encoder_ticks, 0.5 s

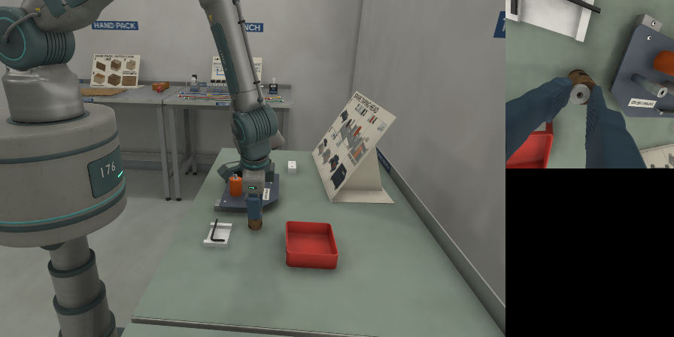R joints 6 56 108 47 27 -53, 530 29 914, -1 34 -94, -4 94 34, 24. Torso joints 376. Base. Camera 615 -716 1324, -12 92 -38, 99 13 1
2120,2683,3273,2587,2358,1444,24,376,0,0,2048

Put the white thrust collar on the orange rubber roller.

2123,2684,3274,2598,2358,1429,21,376,0,0,2048
